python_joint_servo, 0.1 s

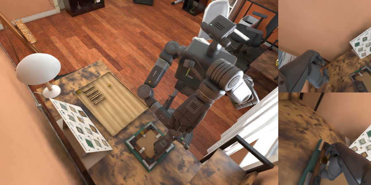R joints 59 4 -82 81 20 -91 93, 498 41 55, 0 1 -100, 95 -31 0, 17, tips 17 24 107, 17 69 108, 7 44 71, -10 40 63, -22 40 55. L joints 121 -1 -56 33 65 -98 18, 581 37 621, 0 0 -100, -97 25 0, 6, tips 17 -32 106, 18 -62 108, 6 -43 74, -10 -41 66, -22 -39 59. Torso joints 320. Base. Camera 893 35 1145, -53 -27 -81, -56 82 8
right.servo_j([1.024, 0.078, -1.434, 1.409, 0.355, -1.581, 1.619])
right.gripper.move(0.017)
right.move_thumb(0.017, 0.024, 0.107)
right.move_index(0.017, 0.069, 0.108)
right.move_middle(0.007, 0.044, 0.071)
right.move_ring(-0.010, 0.040, 0.063)
right.move_little(-0.022, 0.040, 0.055)
left.servo_j([2.116, -0.014, -0.973, 0.578, 1.130, -1.715, 0.314])
left.gripper.move(0.006)
left.move_thumb(0.017, -0.032, 0.106)
left.move_index(0.018, -0.062, 0.108)
left.move_middle(0.006, -0.043, 0.074)
left.move_ring(-0.010, -0.041, 0.066)
left.move_little(-0.022, -0.039, 0.059)
torso.move(0.320)
base.move(0.000, 0.000, 0.000)

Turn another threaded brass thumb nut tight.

right.servo_j([1.074, 0.230, -1.496, 1.528, 0.456, -1.245, 1.254])
right.gripper.move(0.016)
right.move_thumb(0.017, 0.025, 0.107)
right.move_middle(0.007, 0.043, 0.073)
right.move_ring(-0.010, 0.040, 0.065)
right.move_little(-0.022, 0.040, 0.057)
left.servo_j([2.117, -0.014, -0.973, 0.576, 1.130, -1.714, 0.313])
left.move_thumb(0.017, -0.032, 0.107)
left.move_index(0.017, -0.062, 0.108)
left.move_little(-0.021, -0.039, 0.059)
